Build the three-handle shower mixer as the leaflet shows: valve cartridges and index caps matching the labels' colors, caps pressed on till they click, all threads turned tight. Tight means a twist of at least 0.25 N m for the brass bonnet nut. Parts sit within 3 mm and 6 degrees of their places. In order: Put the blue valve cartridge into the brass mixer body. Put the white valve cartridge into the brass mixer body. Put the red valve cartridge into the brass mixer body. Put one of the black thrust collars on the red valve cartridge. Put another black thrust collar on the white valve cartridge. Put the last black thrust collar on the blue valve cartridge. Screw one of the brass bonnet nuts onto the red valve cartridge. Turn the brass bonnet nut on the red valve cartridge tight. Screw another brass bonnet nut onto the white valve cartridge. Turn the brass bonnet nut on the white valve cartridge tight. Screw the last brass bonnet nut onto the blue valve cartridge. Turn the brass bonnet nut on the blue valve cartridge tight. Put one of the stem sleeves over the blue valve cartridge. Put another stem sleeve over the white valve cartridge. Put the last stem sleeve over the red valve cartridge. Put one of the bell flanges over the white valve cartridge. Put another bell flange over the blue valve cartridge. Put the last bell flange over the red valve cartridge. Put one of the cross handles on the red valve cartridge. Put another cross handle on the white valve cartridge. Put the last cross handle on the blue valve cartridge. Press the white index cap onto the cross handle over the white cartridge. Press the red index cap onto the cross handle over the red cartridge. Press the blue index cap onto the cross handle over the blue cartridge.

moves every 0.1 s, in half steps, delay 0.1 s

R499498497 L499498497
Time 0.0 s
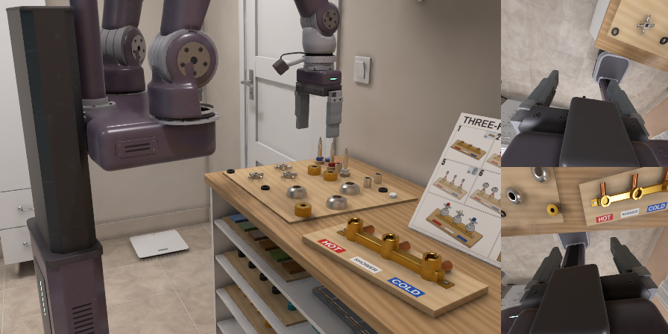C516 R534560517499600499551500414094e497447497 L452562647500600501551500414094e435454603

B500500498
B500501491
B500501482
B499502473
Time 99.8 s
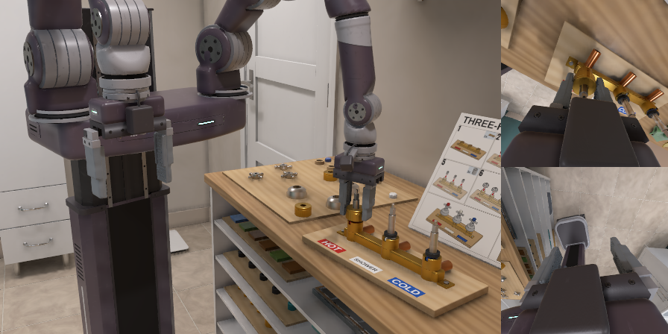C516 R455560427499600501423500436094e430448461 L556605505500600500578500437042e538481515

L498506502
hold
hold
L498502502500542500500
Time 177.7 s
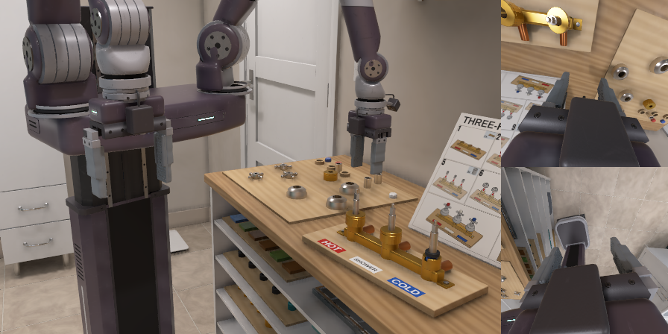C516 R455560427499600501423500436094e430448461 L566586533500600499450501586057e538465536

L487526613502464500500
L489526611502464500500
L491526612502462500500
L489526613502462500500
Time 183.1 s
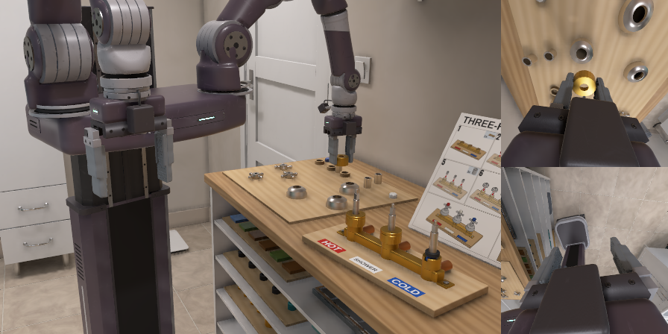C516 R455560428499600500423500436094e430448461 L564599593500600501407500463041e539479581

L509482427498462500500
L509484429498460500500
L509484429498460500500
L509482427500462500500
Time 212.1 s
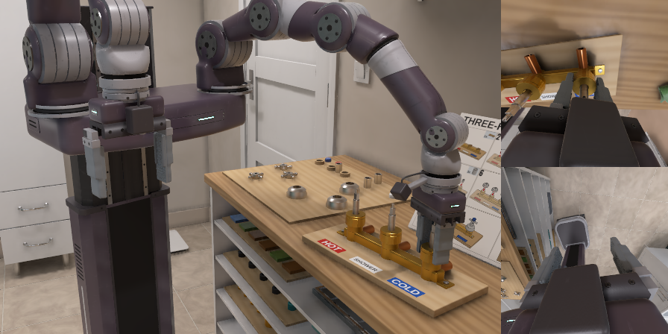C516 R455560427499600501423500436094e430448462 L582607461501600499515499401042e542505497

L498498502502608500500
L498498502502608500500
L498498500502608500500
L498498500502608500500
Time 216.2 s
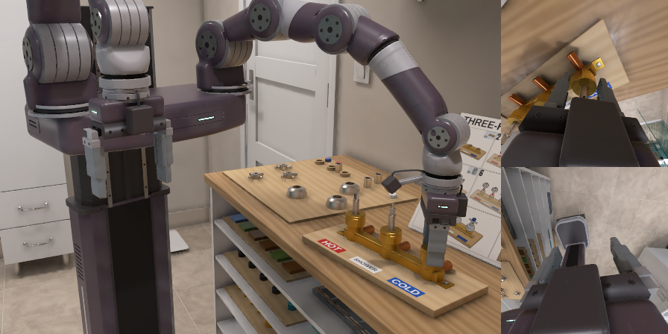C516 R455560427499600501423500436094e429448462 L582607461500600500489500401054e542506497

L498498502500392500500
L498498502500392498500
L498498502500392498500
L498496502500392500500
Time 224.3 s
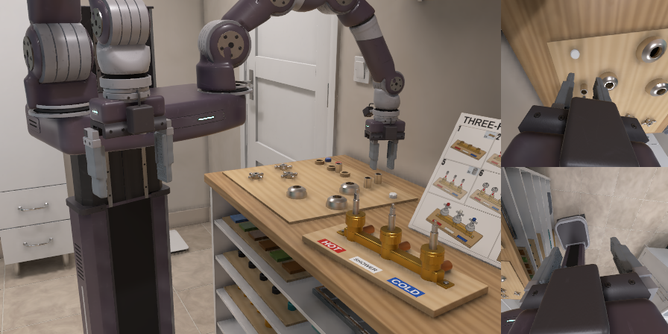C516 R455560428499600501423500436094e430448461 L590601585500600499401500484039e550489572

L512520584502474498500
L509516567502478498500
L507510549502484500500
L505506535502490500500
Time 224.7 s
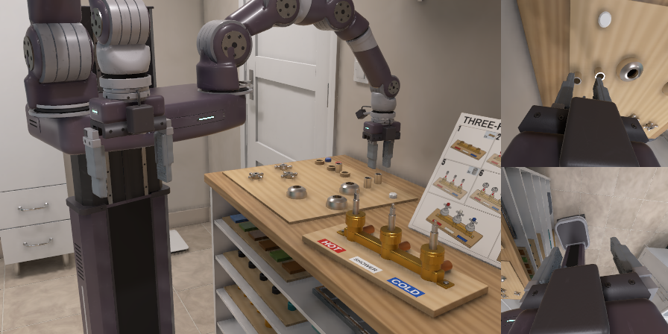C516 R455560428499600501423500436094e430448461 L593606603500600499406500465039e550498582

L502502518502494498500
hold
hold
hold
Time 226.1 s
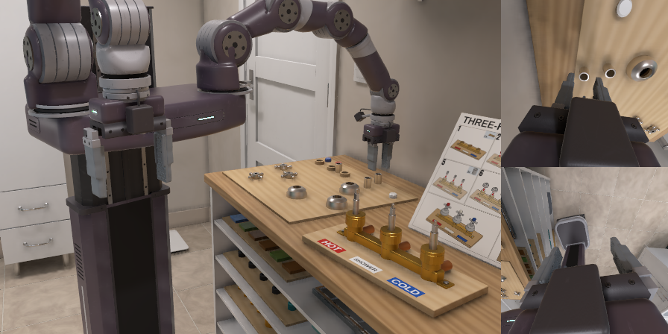C516 R455560427499600501423500436094e430448461 L594610607500600500408500460039e550503584

L498536500
L498528500
L498518500
L498508500
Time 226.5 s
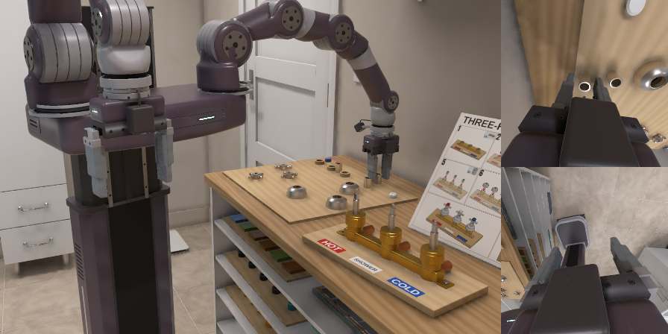C516 R455560428499600501423500436094e430448461 L594617607500600500408500460039e551510584

hold
hold
L498498500500500500462
hold
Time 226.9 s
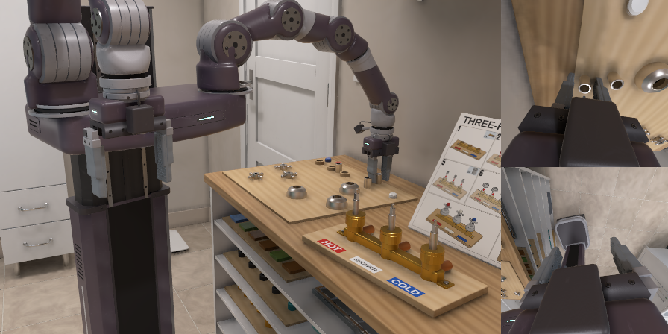C516 R455560428499600501423500436094e430448461 L595618607500600500408500460034e551511584

hold
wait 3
L498470500
L497442494500498500500
L495426473500490500500
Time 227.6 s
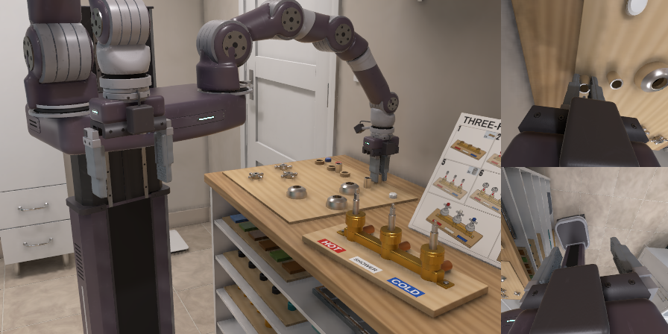C516 R455560428499600501423500436094e430448461 L595616607500600500408500460021e551509584

L493430445500480502500
L492448419500472502500
L491470405500466502500
L490482399498462500500
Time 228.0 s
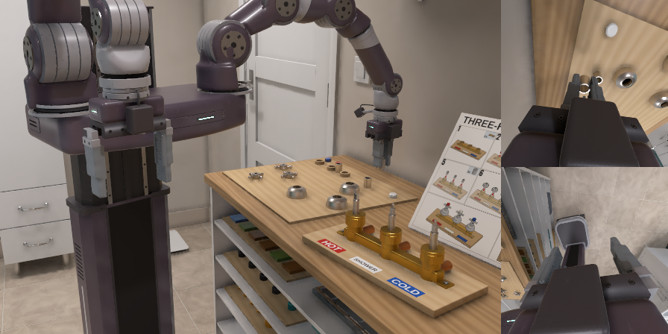C516 R455560428499600501423500436094e430448461 L594603597500600501414501448021e550495578

L488482396498462500500
L488482396498462500500
L490482397498462502500
L489482394498460502500
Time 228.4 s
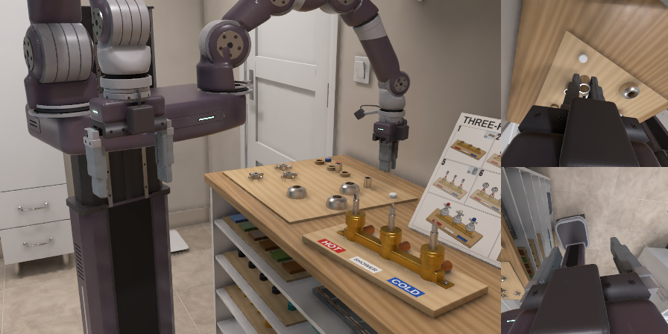C516 R455560427499600501423500436094e430448461 L592600576501600501432501427021e551487565

L488482396500460500500
L488484396500462500500
L490484397498462500500
L490482397498462500500
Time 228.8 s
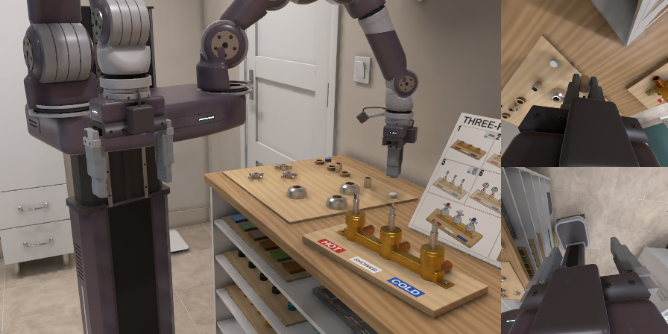C516 R455560427499600501423500436094e430448461 L590597553500600501456501410021e550482551

L490482397498462500500
L490482397498462500500
L488482396498462500500
L488482396500460500500
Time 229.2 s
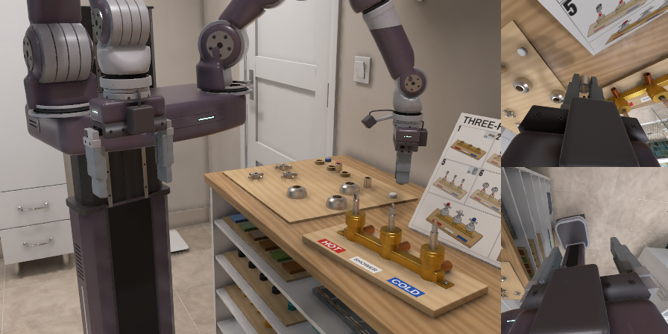C516 R455560427499600501423500436094e430448461 L588593531500600501482501402021e548479538

L490482397500460500500
L490484397498462500500
L490484397498462500500
L490482397498462500500
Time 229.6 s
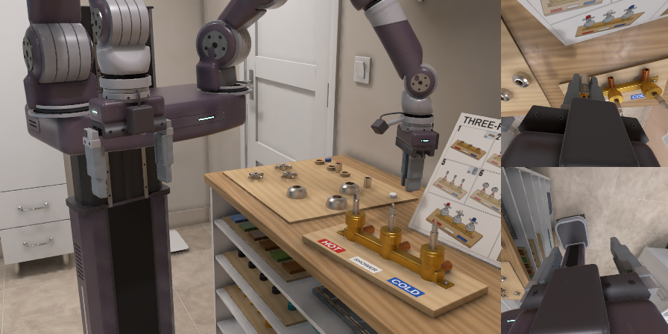C516 R455560427499600501423500436094e430448461 L586590509500600501511501401021e545479525

L490482397498462500500
L490482397498462498500
L490484399498462498500
L492484403498464500500
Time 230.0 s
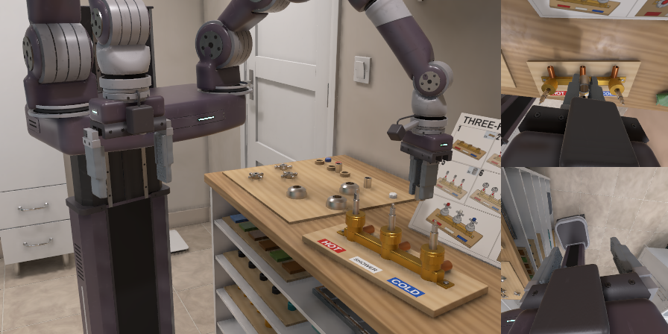C516 R455560427499600501423500436094e430448462 L585587488500600501538501408021e542481513

L493486411498466500500
L493488425500472500500
L494488439500478498500
L494490455498484498500
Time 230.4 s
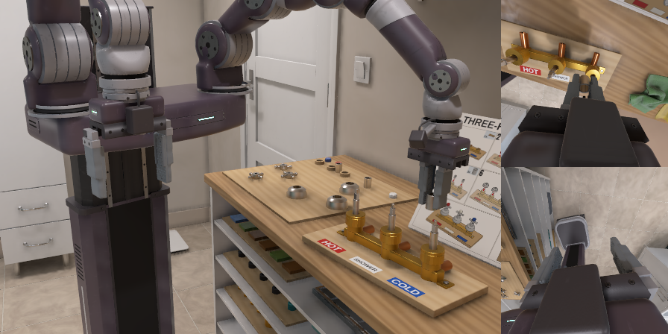C516 R455560427499600501423500436094e430448462 L583584469500600501560501420021e540486503

L495494471498488500500
L497496486
hold
hold
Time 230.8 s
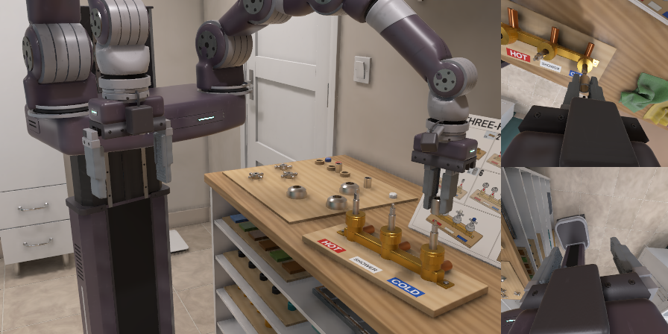C516 R455560427499600501423500436094e429448462 L582583461500600500567500426021e539488500

hold
hold
L498498502
L498498504
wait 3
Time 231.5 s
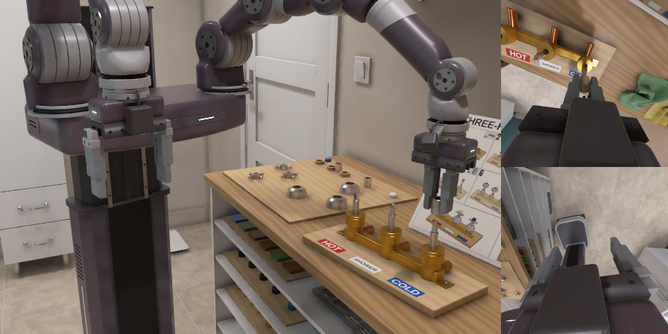C516 R455560427499600501423500436094e429448462 L582583462500600500567500426021e539488500

L498504502
L496514502
L496524502
L498528500
L500526500
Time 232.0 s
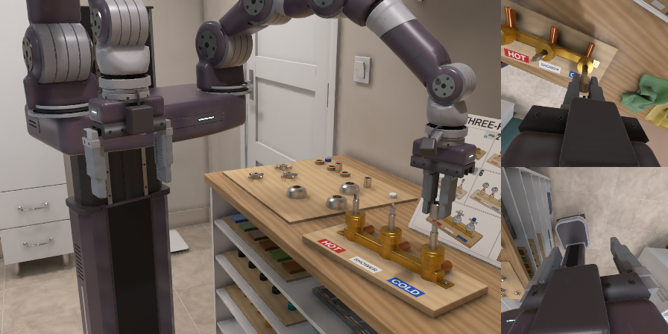C516 R455560427499600501423500436094e429448462 L582586462500600500567501426021e539490499

L498522502
L498518502
L498516502
L498518502
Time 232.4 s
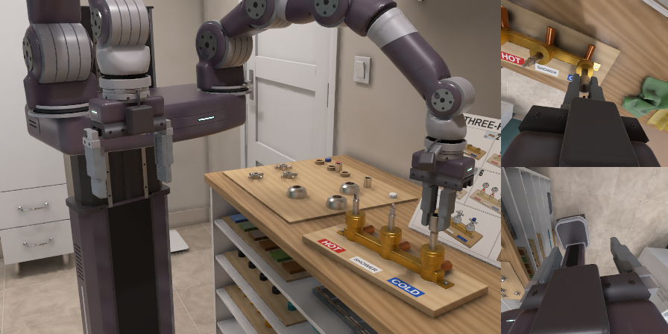C516 R455560427499600501423500436094e429448462 L582592461500600500567500426021e540494499

L498520502
L498524502
L498526502
L498522502
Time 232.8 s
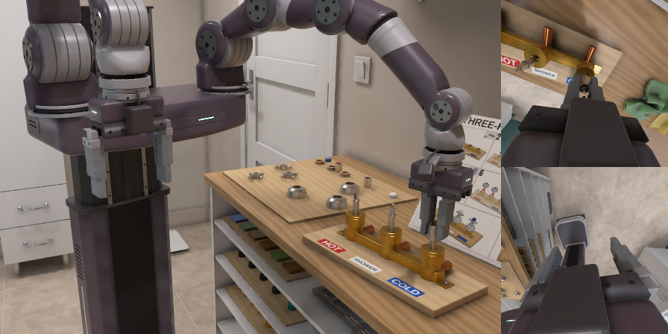C516 R455560427499600501423500436094e429448462 L582597462500600500567500426021e541498498

L498516502
hold
hold
L498500502
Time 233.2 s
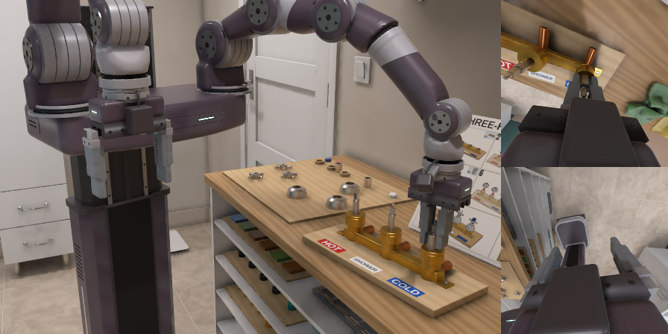C516 R455560427499600501423500436094e429448462 L582600461500600500567500426021e541500498

hold
L498500502500500500518
hold
hold
hold
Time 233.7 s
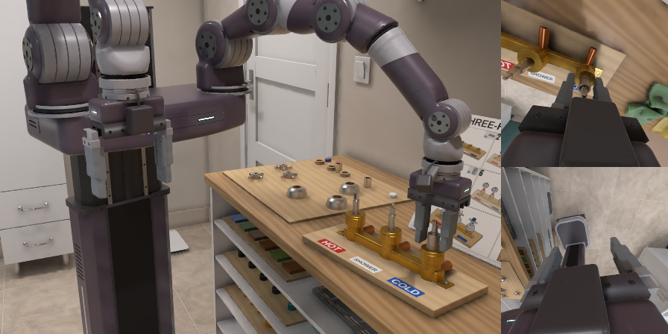C516 R455560427499600501423500436094e430448462 L582601462500600500567500426039e541500498

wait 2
L498472500
L500444502
L499418512
L497414528
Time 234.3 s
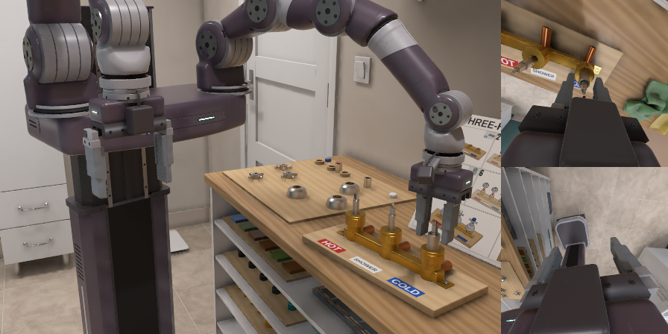C516 R455560427499600501423500436094e430448462 L582595461500600500567500426039e540496498

L498444560
L501484593
L499510606
L499516610
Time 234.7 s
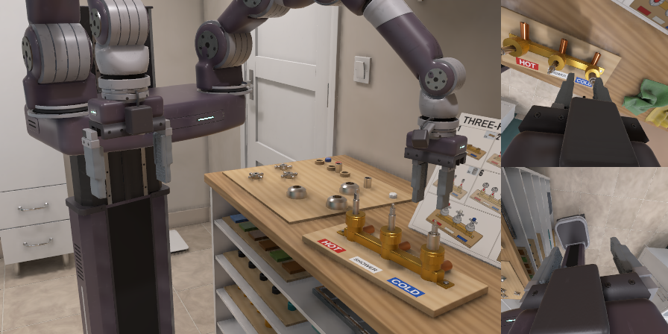C516 R455560427499600501423500436094e430448462 L582584473500600500567499426039e539483506

L499518610
L499518610
L499518608
L499518608
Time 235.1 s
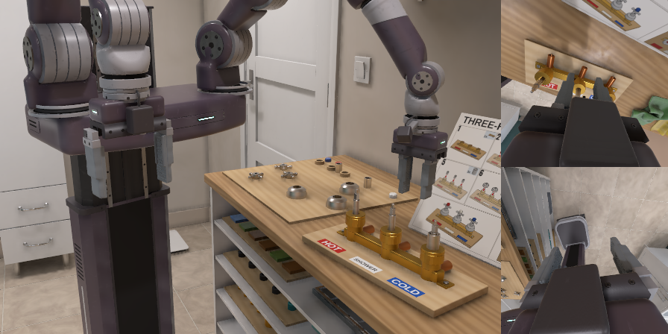C516 R455560427499600501423500436094e430448462 L583588496500600499567499426039e542479518

L497518608
L497518610
L499518608
L499518608
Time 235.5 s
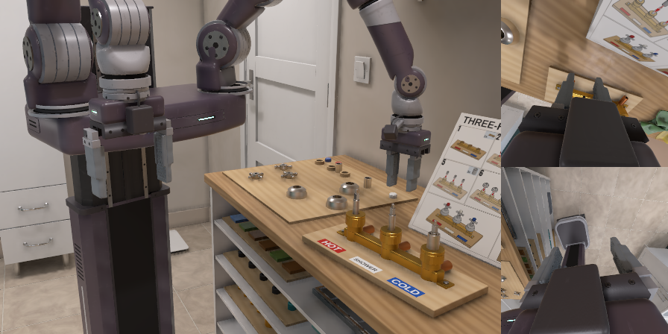C516 R455560427499600501423500436094e430448461 L583593519500600500567500426039e545478531

L499518608
L499518608500500500500
L499518608
L499520610
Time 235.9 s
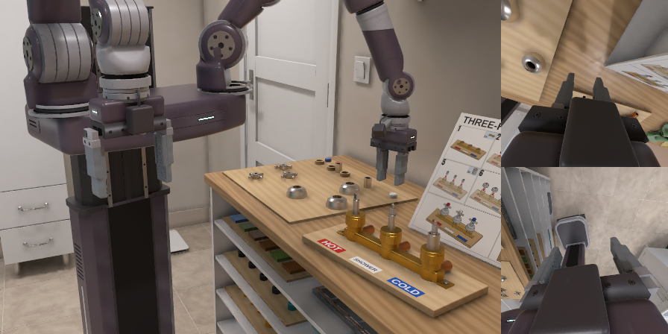C516 R455560427499600501423500436094e430448461 L583597542500600499567499426039e548480545

L499520608
L499518608
L499516608
L499518606
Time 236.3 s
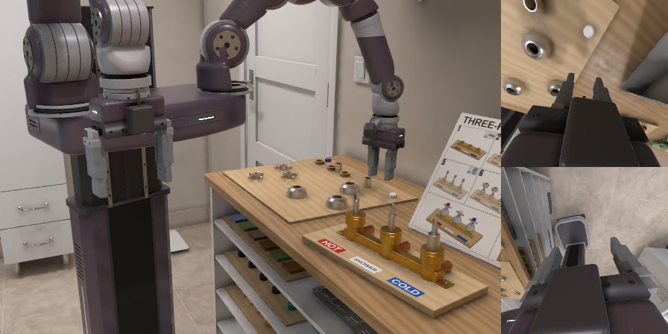C516 R455560427499600501423500436094e430448461 L584601565500600499567499426039e549484560

L500518602
L499514594
L498512580
L500510564
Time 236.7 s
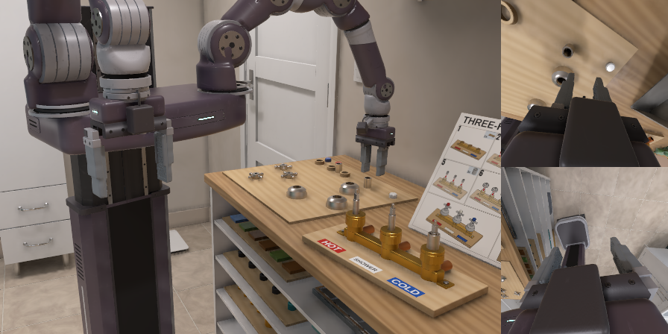C516 R455560428499600501423500436094e430448461 L584605587500600499567499426039e548490574

L499506546
L499504532
hold
L497498506
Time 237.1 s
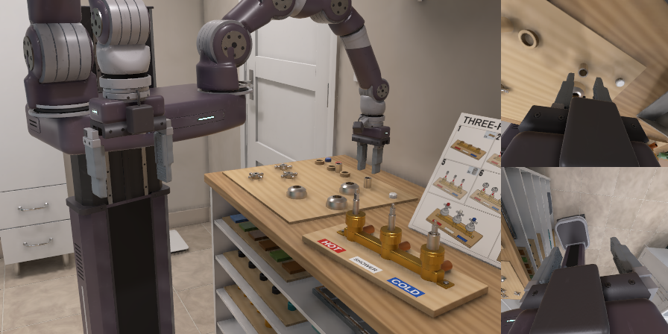C516 R455560428499600501423500436094e430448461 L584607598500600499567500426039e547493580

hold
L498498500
hold
hold
hold
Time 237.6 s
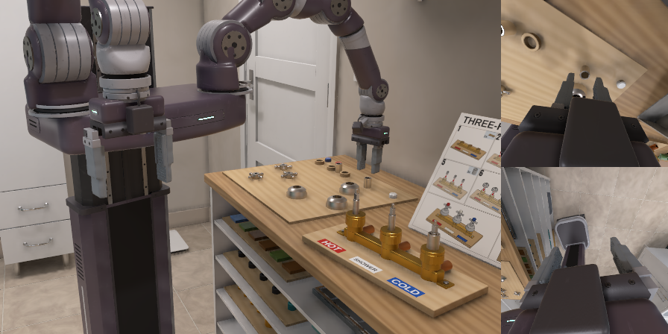C516 R455560428499600501423500436094e430448461 L584607598500600500567500426039e547494580

L500498498
hold
L498498498
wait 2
L498516502
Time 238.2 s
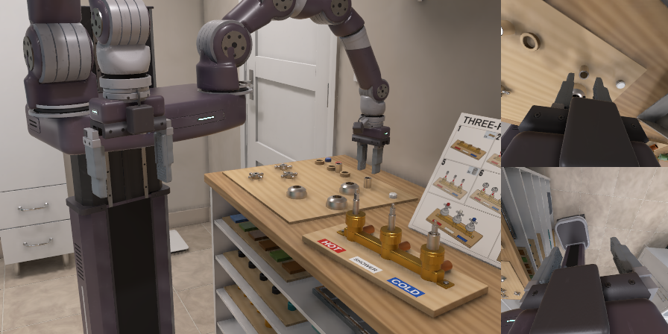C516 R455560428499600501423500436094e430448461 L584607598500600500567500426039e547494580

L498534502
L498540502
L498536500
L496526500
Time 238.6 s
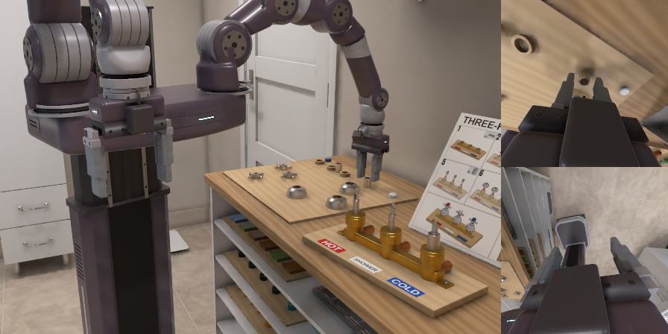C516 R455560428499600501423500436094e430448461 L584614598500600500567500426039e549499581

L496518500
L498508500
hold
hold
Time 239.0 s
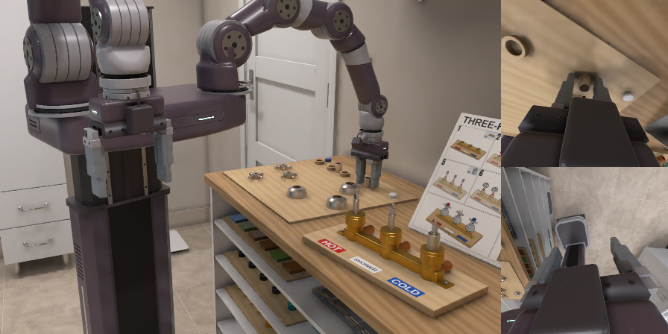C516 R455560428499600501423500436094e430448461 L584618598500600500567500426039e549503581

L498498500500502500462
hold
L498498500500500500500
hold
hold
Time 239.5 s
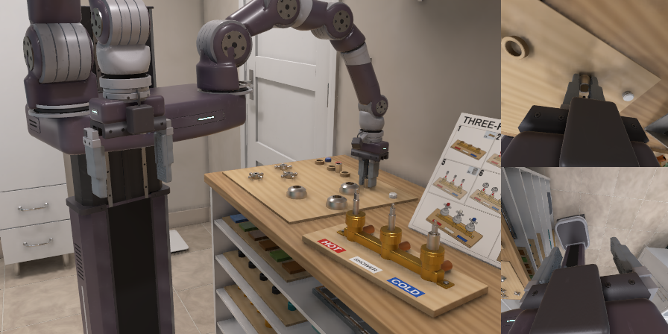C516 R455560428499600501423500436094e430448461 L584618598500600500566500425021e549503581

hold
L498472500
L496444496
L494426475
L491428449500502500500
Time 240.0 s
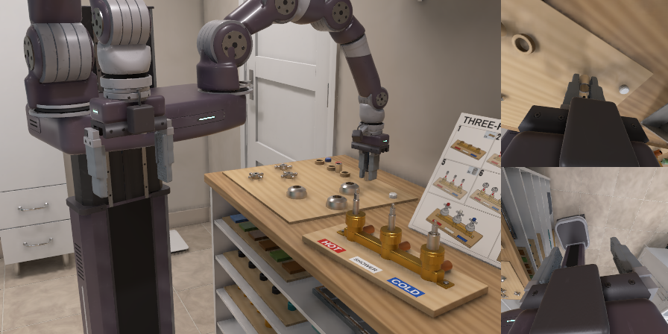C516 R455560428499600501423500436094e430448461 L584611598500600500566500425021e548498580

L488446422
L486466402500504502500
L485478394498504502500
L485480392498504500500
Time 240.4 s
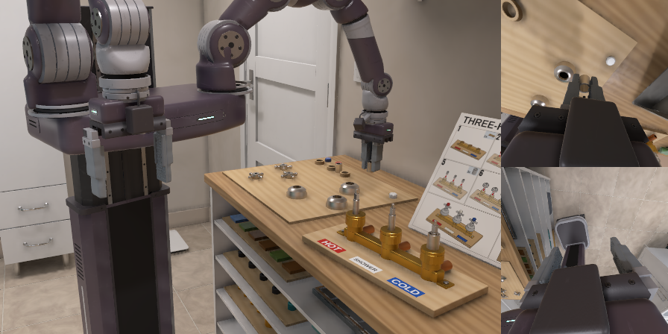C516 R455560427499600501423500436094e430448461 L582601580500600501565501424021e547485570

L485480394498504500500
L483478392498504500500
L483478394498504502500
L483478394498504502500
